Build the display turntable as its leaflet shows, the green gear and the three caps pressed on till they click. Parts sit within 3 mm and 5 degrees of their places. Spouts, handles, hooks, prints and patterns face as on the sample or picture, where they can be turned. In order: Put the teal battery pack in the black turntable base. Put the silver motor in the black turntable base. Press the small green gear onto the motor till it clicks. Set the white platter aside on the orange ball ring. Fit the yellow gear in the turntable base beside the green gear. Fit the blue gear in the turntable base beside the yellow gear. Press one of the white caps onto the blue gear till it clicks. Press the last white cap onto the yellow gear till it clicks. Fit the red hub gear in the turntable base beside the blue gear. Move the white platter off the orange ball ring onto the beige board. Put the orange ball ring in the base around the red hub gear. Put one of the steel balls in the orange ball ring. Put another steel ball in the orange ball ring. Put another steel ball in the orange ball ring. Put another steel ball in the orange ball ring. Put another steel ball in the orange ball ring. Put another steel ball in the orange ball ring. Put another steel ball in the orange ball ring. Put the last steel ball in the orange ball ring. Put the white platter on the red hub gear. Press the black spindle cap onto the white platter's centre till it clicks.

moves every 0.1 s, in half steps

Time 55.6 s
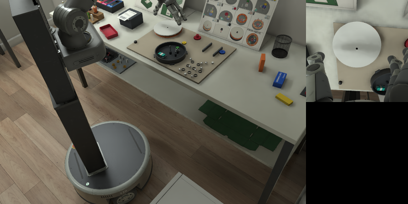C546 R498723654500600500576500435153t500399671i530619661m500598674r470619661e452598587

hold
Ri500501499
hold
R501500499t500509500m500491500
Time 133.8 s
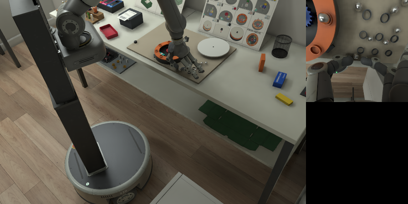C546 R511743547505600496579493439018t500478658i530623659m500519660r470624657e469584537

R500510500
R500504500
hold
hold
R501500501
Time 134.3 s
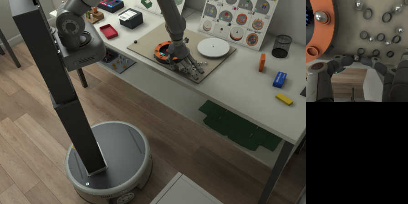C546 R511745547505600496579493439018t500478658i530623659m500519660r470624657e470585538

R501500504
R501500504
hold
hold
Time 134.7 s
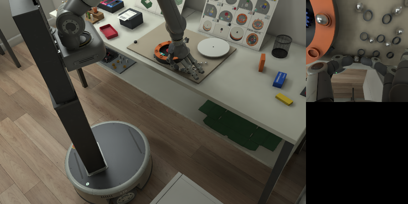C546 R511745548505600496579493439018t500478658i530623659m500519660r470624657e470585538

hold
Rt500505500i500502498m500495500
hold
Rt500505500m500495500
Rt500504500m500494500
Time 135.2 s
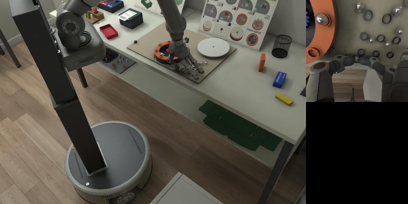C546 R511745548505600496579493439010t500482658i530622660m500515661r470624657e470585538

Rt500499500m500499499
Rt500501498i500501499m500495497r500498502
R500494500i500499501r500494505
R499484501t500503498i500497502m500495497
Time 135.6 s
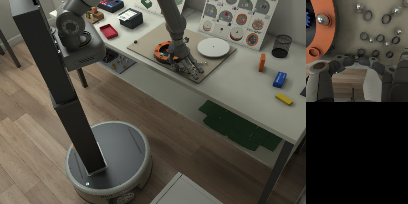C546 R511744548505600496579493439008t500482657i530620661m500513660r470621660e470585538

R496468507i500497502m500495498r500495504
R490448518501502501500t500504498i500496503r500493505
R478442535503504503500i500492506m500494497r500492506e466458493
R468452550503506506500t500504498m500494497r500492506e467466503
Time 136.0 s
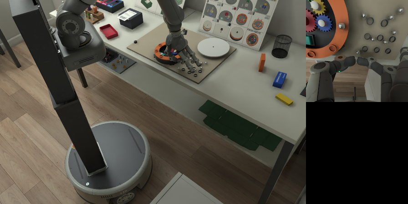C546 R508733554504600497578495437000t500485656i530614665m500509658r470613666e464577537

R465474558503506506500t500504499i500492505m500495498r500492505e478482515
R464502561503506506500t500501502i500512490m500500503r500513490
R472520549504506504500t500503502m500500503
R482522533
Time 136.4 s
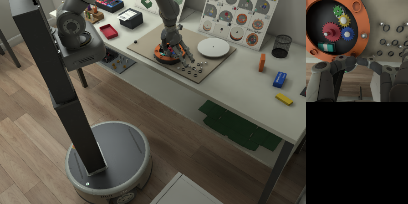C546 R501734565501600499575499434000t500487658i530622659m500508660r470622659e461576542

R490512515503502503500t500505501
R496504504501500501500t500501499i500501500m500497499r500500499
Rt500501498i500494505m500496498r500497503
Rt500501498i500493506r500494505
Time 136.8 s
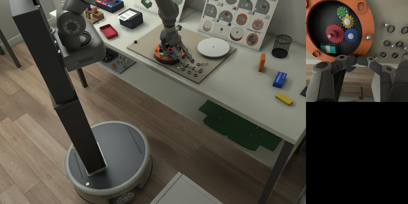C546 R500735567500600500575500434000t500488658i530620661m500507660r470623658e462577543

R500498500i500496503r500493506
R500492500t500499499i500505496m500501499r500498502
R501488499500504500500t500494500i500509492m500508500
R503490494500514500500t500492500i500508493m500511500r500510492
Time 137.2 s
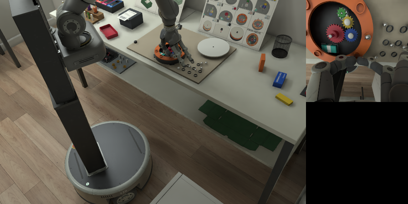C546 R500733566500600500573500432003t500485657i530620662m500511659r470618663e461576543

R504494490499526499500m500510501
R509498486499540499500t500495500i500505496
R512500481497552500500
R515500475496564498500m500501500
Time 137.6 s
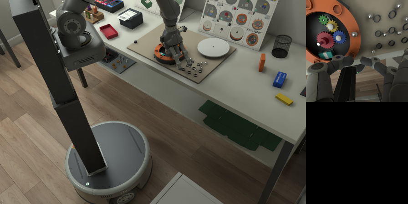C546 R502733563501600499552499414016t500479657i530623659m500519660r470624657e460576545

R516500474496570498500i500502498
R516500474496572498500
R518502472496572498500
R518502472497572500500e504510513
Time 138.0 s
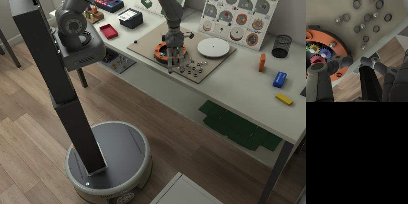C546 R506733557500600495492495400017t500479657i530624657m500519660r470625657e459577550

R516508474497568500500e510514510
R513520476496558501500
R510526482497544500500
R506522489497530500500
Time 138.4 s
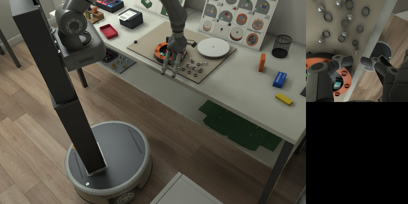C546 R509737552497600494452493412017t500479657i530624657m500519660r470625657e462581553

R504514493500518500500
R502508496500508500500
hold
hold
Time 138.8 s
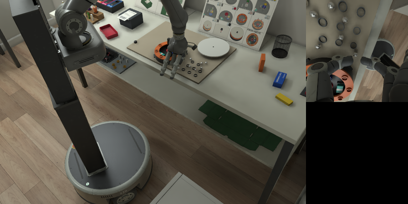C546 R509739551496600494447493415017t500479657i530624657m500519660r470625657e464583553

R501508501500506500500
R501518501500514500500
R501522501500514500500
R501522501500510500500
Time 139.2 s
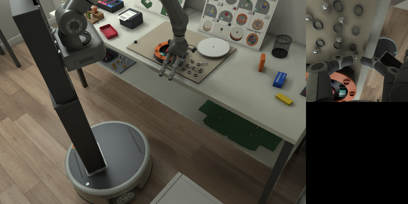C546 R509742552496600494440493420017t500479657i530624657m500519660r470625657e465586554

R501516501
R500510500
hold
hold
hold
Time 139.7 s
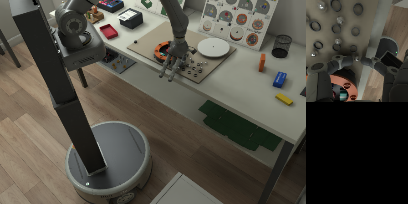C546 R509744552496600495439493421017t500479657i530624657m500519660r470625657e467588555

R500500500t500505500m500495500
hold
Rm500495500
Rt500504500m500495500
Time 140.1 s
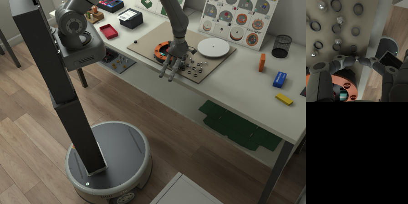C546 R509744552496600495439493421009t500483658i530624657m500515660r470625657e467588555

Rt500498500m500499499
Rt500500499i500498501m500496498r500498502
Rt500503498i500493506m500493496r500494505
Rt500503498i500493506m500496498r500493506
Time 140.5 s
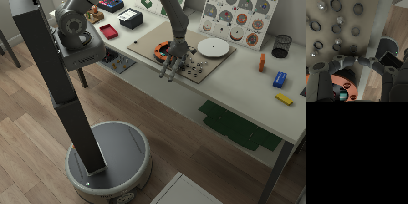C546 R509744552496600495439493421008t500482658i530622659m500513660r470623658e467588555

R500494500t500504498i500492506m500494498r500493506
R500484500t500505497i500492506m500494497r500492506
R496468507i500492506m500493496r500492506
R490448515501500499500t500506497i500492505m500492496
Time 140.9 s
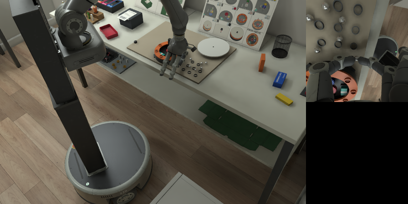C546 R509741552496600495439493421008t500482658i530613666m500513660r470613666e464585555

R482440528503500497500t500507497i500492505m500491496r500493505
R471450542504500496500i500492505r500493504
R468474550504500496500i500492505m500490495
R469502549506500497500i500492504r500496502
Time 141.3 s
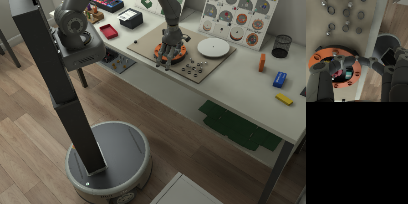C546 R503731562499600498439498421008t500483658i530602673m500513661r470605672e455576557

R476518539r500494503e500504506
R482520525503500500500
R490514512501500499500i500496501r500494503
R497510506r500495502
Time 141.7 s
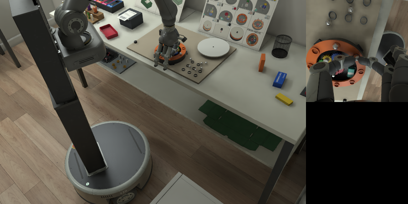C546 R499734567500600500439500420008t500483658i530596676m500513661r470599674e455577558

R501506501
Rr500496501
R499500499
hold
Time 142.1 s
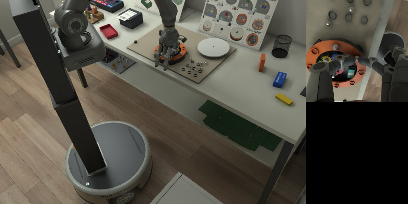C546 R499735567500600500439500421008t500483658i530594676m500513661r470594676e456578558

hold
Rt500503498m500495497
Rt500500499m500499500
R500500500t500498500m500502500
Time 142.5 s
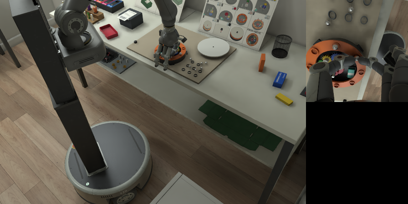C546 R499735567500600500439500421008t500482658i530594676m500513661r470594676e456578558

Rt500497500m500503500
Rt500495500i500504498m500506500r500504498
Rt500497500i500514493r500514493
Ri500522487r500522487
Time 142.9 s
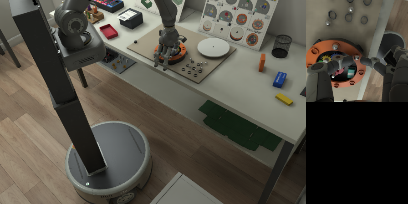C546 R499735567500600500439500421016t500479658i530598674m500518661r470598674e456578558

Ri500521488r500521488
Rr500513491
Ri500509493r500510493
R500496500i500505495m500500499r500505495
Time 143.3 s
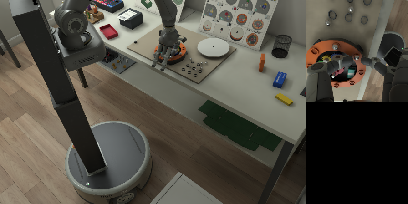C546 R499735567500600500439500421018t500478658i530620661m500519661r470619662e456578558

R500488500i500505496r500503497
R510480499500496500500i500505496r500505496
R526476495500486500500r500503497
R547480491499474501500i500504496r500503497
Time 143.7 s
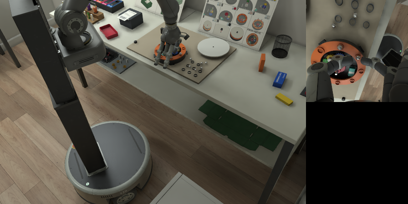C546 R503731566500600500445500416018t500478658i530623658m500519660r470619662e455576557

R568492488497460503500i500502498r500505496
R591498485497450503500r500508493
R605500483496442501500
R611506480497438500500r500504496
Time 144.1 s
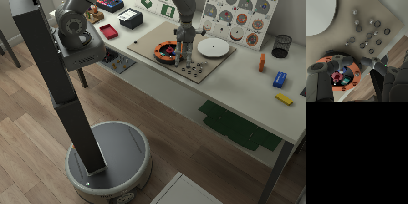C546 R524730563499600496483496402018t500478658i530625657m500519660r470625657e463582553

R611514480497436500500
R601524481496442498500
R587534484497450497500
R562534490499462499500
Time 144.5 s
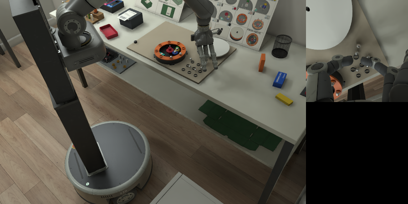C546 R545736559501600494525494403018t500478658i530625657m500519660r470624657e474596548

R540524493499476499500
R521512496500488497500
R508504500
hold
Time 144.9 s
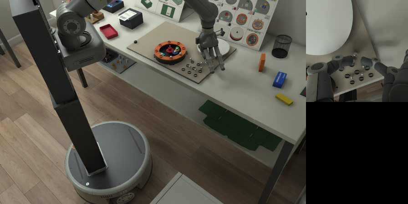C546 R549739558502600494533493406018t500478658i530625657m500519660r470624657e478602547

hold
hold
R499510501500496500500
R498520504500492500500e507512496
R500524503e507514496
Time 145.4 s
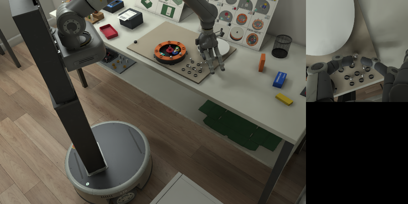C546 R549741559502600494535493407018t500478658i530625657m500519660r470624657e479603546

R499522501e507514499
R497516500
R500510500
hold
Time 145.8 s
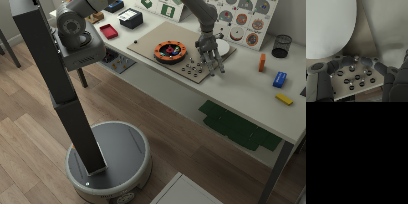C546 R549744559502600494536493407018t500478658i530625657m500519660r470624657e480605546

hold
hold
Rt500504500m500496500
Rt500505500m500495500
Rt500505500
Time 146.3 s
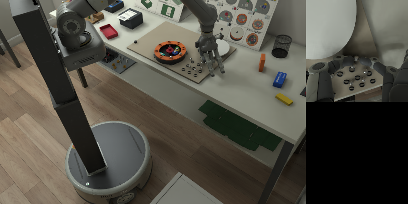C546 R549745559502600494536493407011t500481658i530625657m500516660r470624657e480605546

Rt500504500m500495500
Rt500503500m500495500
Rt500499499i500499501m500498499r500500501
Rt500501498i500495504m500496497r500496504
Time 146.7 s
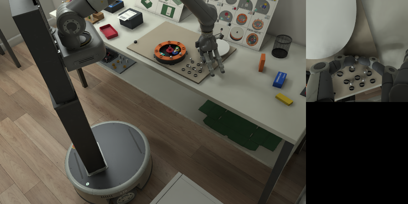C546 R549744559502600494536493407008t500482658i530624657m500514660r470625656e480605546

Ri500493506r500493506
R500500500t500504499i500493506m500495498r500494505
R500492500t500505499i500492506m500494498r500495504
R497482503t500505498i500492506r500498501
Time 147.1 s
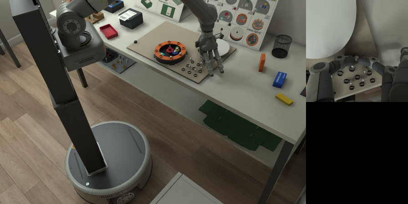C546 R549743559502600494536493407008t500483658i530615665m500514660r470615666e480605546

R487464512t500505497i500493505m500492496r500499501
R472450526t500506497i500492505m500491496r500499501
R452446545503500500500i500492505m500490495r500499500
R435452562504500502500t500507496i500492505r500498501
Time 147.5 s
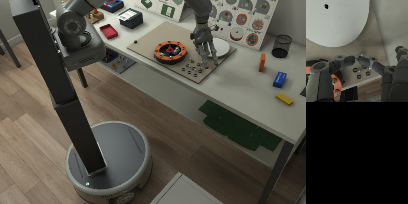C546 R541733566503600495535495407008t500483658i530606671m500514660r470611668e474595549

R423468573506500503500i500492504r500497502
R417486578506500503500i500494503r500493504
R423506573504500504500i500495503
R438520559503498503500i500495502e487496524
